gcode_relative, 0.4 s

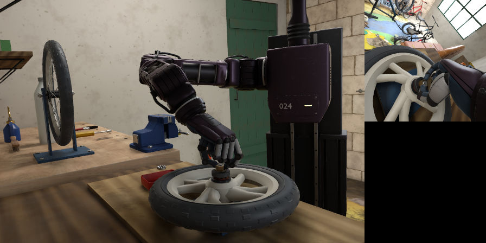R 505 -94 105, -1 0 -100, 2 100 0, 6, tips 15 26 90, 16 51 92, 5 37 53, -9 35 48, -18 35 43. Base. Camera 1036 119 278, -87 -48 -12, -48 88 -6

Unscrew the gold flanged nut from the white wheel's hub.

G91 G1 X-0.4 Y1.6 Z1.2 A0.5 B-0.3 C21.8 S0.0
M100 (index) -0.7 -0.9 -1.0
M100 (ring) 0.2 0.8 -0.9
